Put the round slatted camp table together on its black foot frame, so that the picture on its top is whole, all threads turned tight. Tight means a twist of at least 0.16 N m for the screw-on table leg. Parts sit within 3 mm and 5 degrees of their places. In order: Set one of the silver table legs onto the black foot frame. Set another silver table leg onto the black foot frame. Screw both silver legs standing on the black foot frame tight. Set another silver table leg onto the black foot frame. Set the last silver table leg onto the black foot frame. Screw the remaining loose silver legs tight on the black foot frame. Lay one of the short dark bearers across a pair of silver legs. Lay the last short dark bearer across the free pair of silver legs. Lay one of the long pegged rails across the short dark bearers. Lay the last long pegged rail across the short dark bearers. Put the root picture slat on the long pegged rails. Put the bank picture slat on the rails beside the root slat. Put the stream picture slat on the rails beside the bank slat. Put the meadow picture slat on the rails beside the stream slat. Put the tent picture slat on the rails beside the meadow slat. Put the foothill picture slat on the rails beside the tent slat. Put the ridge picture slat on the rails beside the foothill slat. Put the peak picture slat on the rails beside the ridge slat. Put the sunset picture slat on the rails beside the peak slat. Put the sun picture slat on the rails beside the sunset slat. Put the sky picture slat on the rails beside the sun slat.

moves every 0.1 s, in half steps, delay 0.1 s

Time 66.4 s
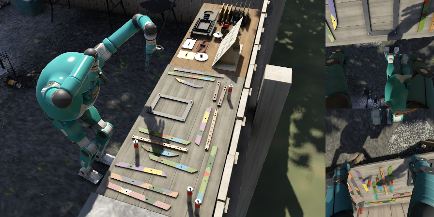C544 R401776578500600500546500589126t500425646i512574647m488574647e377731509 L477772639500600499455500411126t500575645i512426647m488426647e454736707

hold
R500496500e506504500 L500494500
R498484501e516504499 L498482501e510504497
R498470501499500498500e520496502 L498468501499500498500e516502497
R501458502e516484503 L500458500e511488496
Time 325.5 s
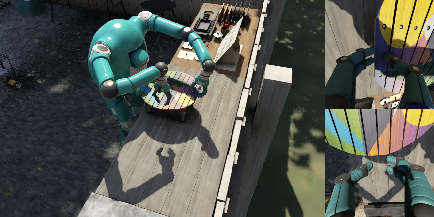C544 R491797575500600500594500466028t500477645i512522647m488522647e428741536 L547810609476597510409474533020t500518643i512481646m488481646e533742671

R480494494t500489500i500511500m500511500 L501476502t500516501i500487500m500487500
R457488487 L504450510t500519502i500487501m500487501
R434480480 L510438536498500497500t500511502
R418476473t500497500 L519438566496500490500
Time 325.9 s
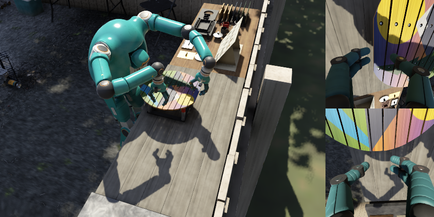C544 R485795573500600500594500466046t500468645i512531647m488531647e423740535 L547803610476597509409475533046t500533645i512470646m488470646e534739673

R415474472500500500500 L529454593494500487500i500498500
R420476476 L531470605493500485500
R437482482 L530478611495500484500e525462625
R457486487 L529478609495500484500e510464620
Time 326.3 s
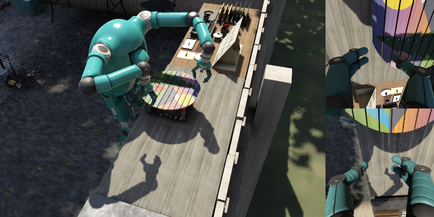C544 R467790567501600499594499466050t500466645i512533647m488533647e403733533 L554794631487599505407487534050t500534646i512467647m488468647e543729696

R477494493 L529480602495500484500e501472612
L529480593494502487500e493478600
L521490572498502492500e493488572
L517490551500500496500
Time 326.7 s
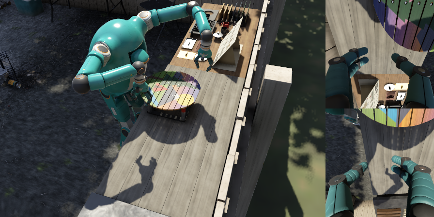C544 R462789566500600500594500467050t500466645i512533647m488533647e396729534 L560790653499600501406499535050t500534646i512467647m488468647e544723722

L508496525
hold
L499500498500500500500
L499500498
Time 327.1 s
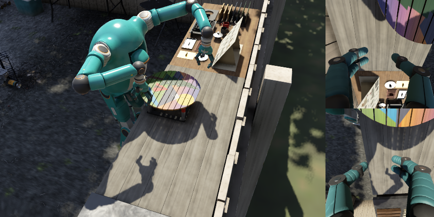C544 R462789566500600500594500467050t500466645i512533647m488533647e396730534 L562789658500600501406500535050t500534646i512467647m488468647e542722728

hold
hold
L500500500
hold
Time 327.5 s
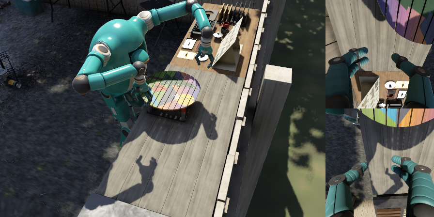C544 R463789566500600500594500467050t500466645i512533647m488533647e396730534 L562789658500600501406500534050t500534646i512467647m488468647e542722728

hold
hold
hold
hold
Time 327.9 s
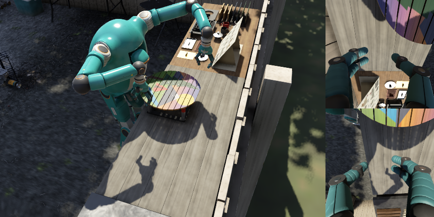C544 R463789566500600500594500467050t500466645i512533647m488533647e396730534 L562789658500600501406500535050t500534646i512467647m488468647e542722728

done
